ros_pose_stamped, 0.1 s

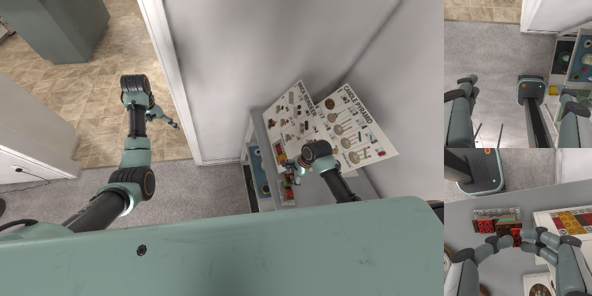R 345 -357 101, 0 0 -100, 100 -9 0, 9, tips 0 -15 130, 12 11 131, -12 11 131. L 578 227 232, 0 0 -100, 0 -100 0, 126, tips 0 75 145, 12 -74 147, -12 -74 147. Base. Camera 118 -7 817, 49 -5 -87, -10 -99 0
right_pose: {position: {x: 0.3447, y: -0.3568, z: 0.1010}, orientation: {x: -0.738, y: -0.675, z: -0.002, w: 0.000}}
right_gripper: {position: 0.0091}
right_thumb: {thumb_x: 0.0000, thumb_y: -0.0153, thumb_z: 0.1304}
right_index: {index_x: 0.0115, index_y: 0.0108, index_z: 0.1313}
right_middle: {middle_x: -0.0115, middle_y: 0.0109, middle_z: 0.1309}
left_pose: {position: {x: 0.5777, y: 0.2270, z: 0.2315}, orientation: {x: 1.000, y: 0.001, z: -0.001, w: 0.000}}
left_gripper: {position: 0.1261}
left_thumb: {thumb_x: 0.0000, thumb_y: 0.0751, thumb_z: 0.1454}
left_index: {index_x: 0.0115, index_y: -0.0741, index_z: 0.1465}
left_middle: {middle_x: -0.0115, middle_y: -0.0741, middle_z: 0.1465}
base: {forward: 0.0000, left: 0.0000, turn_left: 0.000}

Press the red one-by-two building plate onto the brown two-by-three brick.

right_pose: {position: {x: 0.3459, y: -0.3556, z: 0.0977}, orientation: {x: -0.738, y: -0.674, z: 0.004, w: 0.013}}
right_gripper: {position: 0.0000}
right_thumb: {thumb_x: 0.0000, thumb_y: -0.0002, thumb_z: 0.1194}
right_index: {index_x: 0.0115, index_y: -0.0021, index_z: 0.1243}
right_middle: {middle_x: -0.0115, middle_y: -0.0010, middle_z: 0.1239}
left_pose: {position: {x: 0.5777, y: 0.2269, z: 0.2316}, orientation: {x: 1.000, y: 0.001, z: 0.000, w: 0.000}}
base: {forward: -0.0001, left: 0.0000, turn_left: 0.000}
